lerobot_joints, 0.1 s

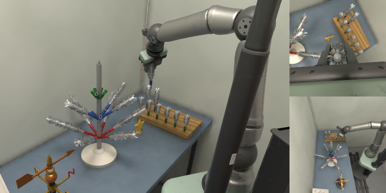R joints -14 3 8 109 -32 43 26, 540 117 403, 57 -15 -81, 17 -94 29, 31. Torso joints 547. Base. Camera -441 520 787, 83 -33 -45, -33 -94 8
{"j1.pos": -14.2, "j2.pos": 2.7, "j3.pos": 8.2, "j4.pos": 109.4, "j5.pos": -32.1, "j6.pos": 42.8, "j7.pos": 26.2, "grip.pos": 28, "t1.pos": 546.6, "forward.pos": 0.0, "left.pos": 0.0, "turn_left.pos": 0.0}

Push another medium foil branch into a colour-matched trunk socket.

{"j1.pos": -17.7, "j2.pos": -1.9, "j3.pos": 11.2, "j4.pos": 115.2, "j5.pos": -38.9, "j6.pos": 39.3, "j7.pos": 34.8, "grip.pos": 25, "t1.pos": 546.6, "forward.pos": 0.0, "left.pos": 0.0, "turn_left.pos": 0.0}
